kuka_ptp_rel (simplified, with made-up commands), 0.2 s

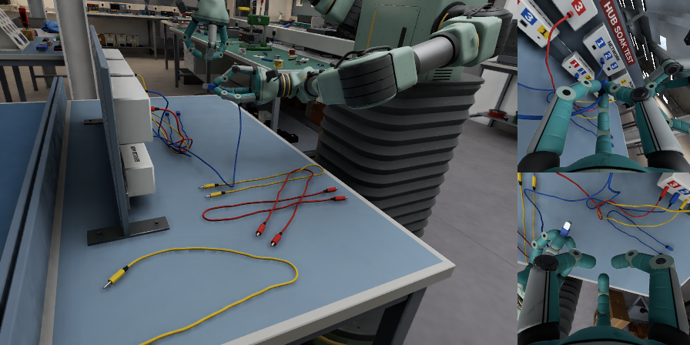R joints 116 22 -115 79 -97 94 -60, 583 -129 246, 10 -2 -99, -14 -99 0, 26, tips 0 -21 132, 18 10 133, -18 10 133. L joints 77 11 -108 114 22 -116 -40, 574 -49 193, 98 -21 -4, 3 -3 100, 8, tips 0 9 147, 12 -7 147, -10 -7 147. Torso joints 401. Base. Camera 854 738 384, -41 -79 -46, -90 43 8

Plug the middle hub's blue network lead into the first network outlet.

R: PTP_REL {A1 0.79, A2 -0.71, A3 0.23, A4 1.48, A5 -0.28, A6 0.27, A7 1.90}
R: GRIP(25.9)
L: PTP_REL {A1 -0.33, A2 1.35, A3 0.32, A4 2.30, A5 -0.26, A6 -1.48, A7 0.35}
L: GRIP(0.0)
SET_base({forward 13.2, left -20.6, turn_left -0.10})
